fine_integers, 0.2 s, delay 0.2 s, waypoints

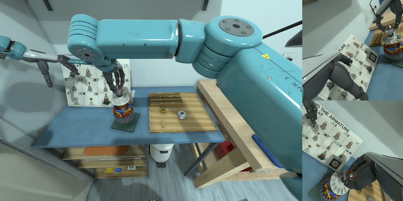R 555 51 1060, 3 5 -100, 94 -35 1, 32, tips 16 23 124, 22 70 125, 4 70 125. L 666 290 1067, -5 -14 -99, -68 73 -7, 96, tips 15 12 123, 21 -106 124, 4 -106 125. Base. Head -12 42. Camera 177 -17 1303, 73 -15 -67, -21 -98 0
55538,5083,106046,-25562,-17767,-785,3184,1561,2320,12449,2164,6982,12540,360,7026,12545,66650,28978,106700,11084,-28260,1722,9600,1516,1200,12309,2119,-10566,12424,411,-10620,12529,0,0,0,-2095,7338

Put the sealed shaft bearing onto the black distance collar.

55538,5083,104046,-25528,-17653,-726,1794,1728,4237,12000,2014,5731,12237,414,6288,12325,66591,28947,106657,11211,-28243,1699,9600,1516,1200,12309,2119,-10566,12424,411,-10620,12530,0,-11,0,-2059,7328
